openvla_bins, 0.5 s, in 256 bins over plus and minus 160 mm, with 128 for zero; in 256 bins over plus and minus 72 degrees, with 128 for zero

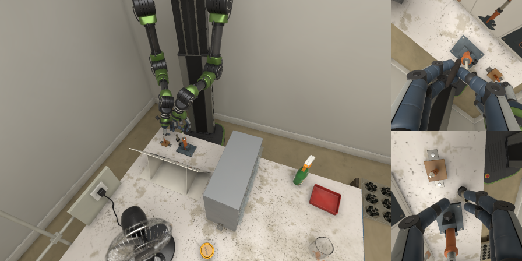R -173 9 1393, 15 58 80, 43 -77 48, 22, tips 0 -20 145, 12 20 146, -12 19 147. L -69 -11 1244, 24 67 70, -96 27 7, 0, tips 0 8 145, 12 -12 148, -12 -3 144. Base. Camera 1915, -10 -66 -74

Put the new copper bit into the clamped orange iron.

108 142 131 130 129 127 47 128 128 128 128 128 129 128 128 128 196 186 122 103 116 121 0 128 128 128 128 129 127 128 128 128 128 128 128
